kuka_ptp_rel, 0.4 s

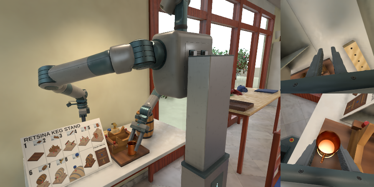R joints 61 11 -122 106 -142 32 17, 316 139 66, -12 57 -82, 98 21 0, 57. L joints 74 49 -103 91 78 -65 -62, 598 347 156, 0 0 -100, 95 -31 0, 24. Torso joints 919. Base. Camera -463 671 636, 77 -60 -21, -62 -78 -3

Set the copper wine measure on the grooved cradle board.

R: PTP_REL {A1 -1.06, A2 0.50, A3 1.01, A4 -0.57, A5 0.90, A6 0.32, A7 -2.11}
R: GRIP(47.3)
